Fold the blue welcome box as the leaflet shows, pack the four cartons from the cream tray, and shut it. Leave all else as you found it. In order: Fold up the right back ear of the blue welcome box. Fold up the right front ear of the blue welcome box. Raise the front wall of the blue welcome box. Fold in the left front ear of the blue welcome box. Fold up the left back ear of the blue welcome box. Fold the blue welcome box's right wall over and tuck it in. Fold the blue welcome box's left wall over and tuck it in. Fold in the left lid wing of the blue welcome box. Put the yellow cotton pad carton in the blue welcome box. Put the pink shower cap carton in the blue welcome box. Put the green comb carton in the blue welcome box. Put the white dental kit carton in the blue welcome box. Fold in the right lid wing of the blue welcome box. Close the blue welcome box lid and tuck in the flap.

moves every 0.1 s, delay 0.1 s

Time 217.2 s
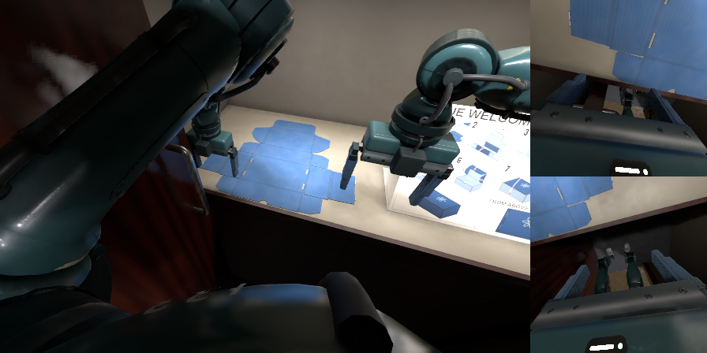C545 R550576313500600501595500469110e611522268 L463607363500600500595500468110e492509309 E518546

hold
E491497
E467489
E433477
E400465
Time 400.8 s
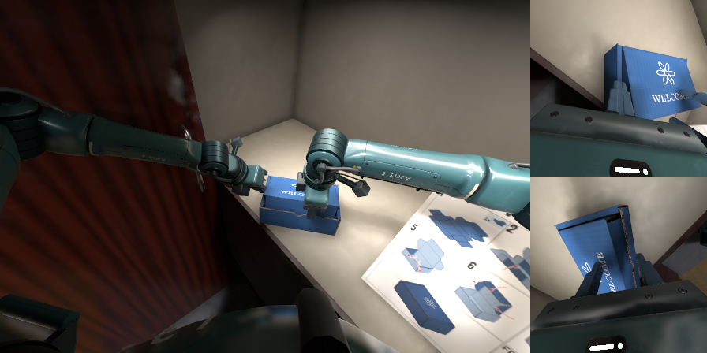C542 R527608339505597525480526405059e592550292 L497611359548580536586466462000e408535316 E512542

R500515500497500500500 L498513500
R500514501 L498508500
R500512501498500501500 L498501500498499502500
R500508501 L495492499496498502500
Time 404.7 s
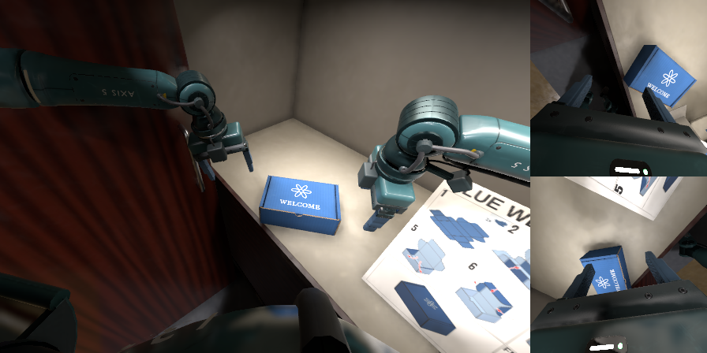C542 R552588322504598521480521404090e615540273 L477588351517598514598481511090e403518310 E512542

hold
hold
hold
hold
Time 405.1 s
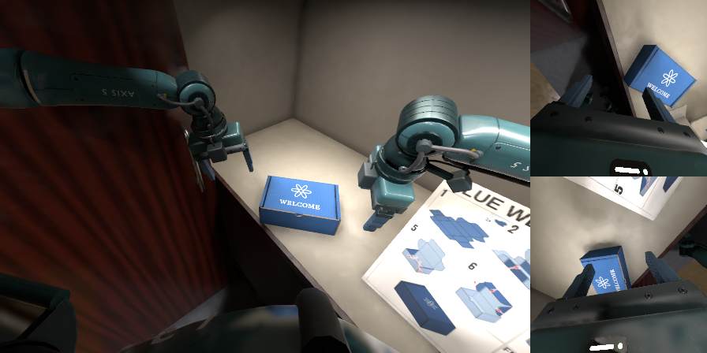C542 R552588322504598521479521404090e615540273 L477588351517598514598481511090e403518309 E512542

hold
hold
hold
hold
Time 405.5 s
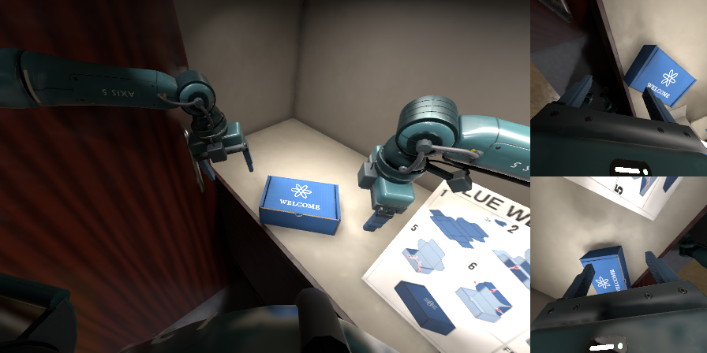C542 R552588322504598521480521404090e615540273 L477588351517598514598481511090e403518309 E512542

done
